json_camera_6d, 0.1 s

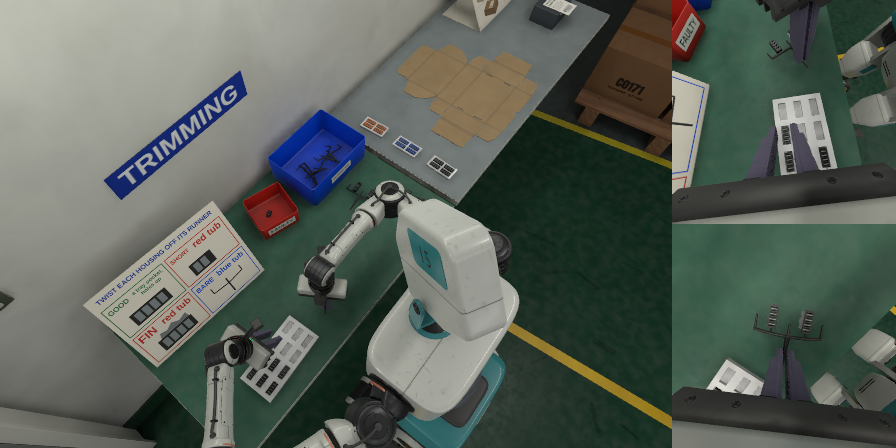R -30 239 1343, 4 48 88, 99 10 -10, 6. L -180 320 1273, 31 8 95, 81 51 -31, 23. Base. Camera 2141, -4 -47 -88
{"right": {"position": [-0.030, 0.239, 1.343], "rotation": [0.137, -0.874, 0.466, 0.990, 0.102, -0.101], "gripper": 0.006}, "left": {"position": [-0.180, 0.320, 1.273], "rotation": [0.503, -0.859, -0.095, 0.806, 0.506, -0.309], "gripper": 0.023}, "base": [0.000, 0.000, 0.000]}

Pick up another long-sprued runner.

{"right": {"position": [-0.034, 0.236, 1.342], "rotation": [-0.077, -0.876, 0.475, 0.996, -0.086, 0.004], "gripper": 0.000}, "left": {"position": [-0.180, 0.320, 1.273], "rotation": [0.503, -0.859, -0.095, 0.806, 0.506, -0.309], "gripper": 0.023}, "base": [0.000, 0.000, 0.000]}
